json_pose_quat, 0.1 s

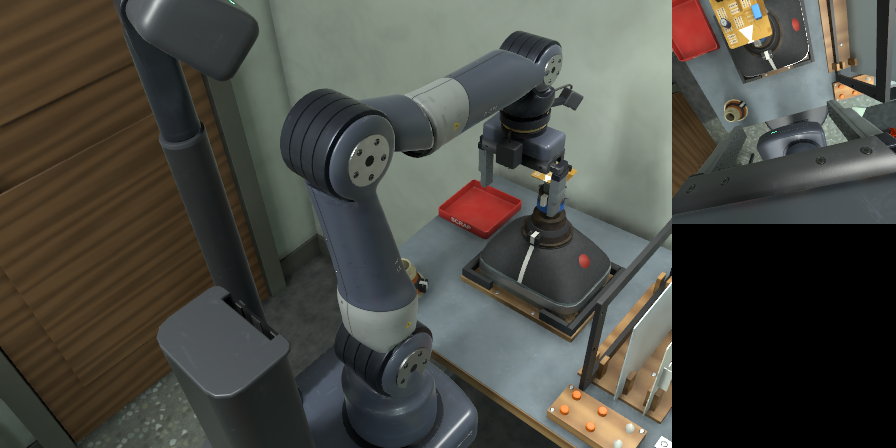R 368 -12 315, 0 0 -100, 0 -100 0, 110. Camera -309 -427 960, 45 60 -66, 72 -69 -13
{"arm": {"position": [0.368, -0.012, 0.315], "rotation": [0.000, 1.000, 0.000, 0.000], "gripper": 0.110}}

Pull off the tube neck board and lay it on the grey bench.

{"arm": {"gripper": 0.072}}
